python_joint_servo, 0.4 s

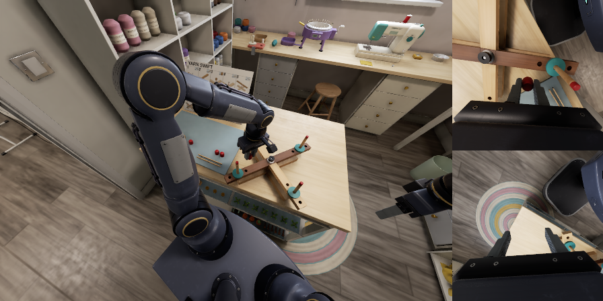R joints -3 8 2 99 -21 75 -40, 406 -261 232, 0 0 -100, -77 64 0, 70. L joints -23 14 -12 115 -20 57 87, 381 186 143, 0 1 -100, -90 43 0, 23. Torso joints 469. Base. Head 37 54. Camera 31 45 674, 47 36 -81, 61 -80 0
right.servo_j([-0.046, 0.140, 0.031, 1.732, -0.369, 1.314, -0.695])
right.gripper.move(0.070)
left.servo_j([-0.393, 0.253, -0.217, 1.998, -0.356, 0.991, 1.521])
left.gripper.move(0.023)
torso.move(0.469)
base.move(0.000, 0.000, 0.000)
head.move(0.651, 0.936)

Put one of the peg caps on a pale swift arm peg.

left.servo_j([-0.581, 0.308, -0.117, 1.868, -0.305, 1.149, 1.747])
left.gripper.move(0.000)
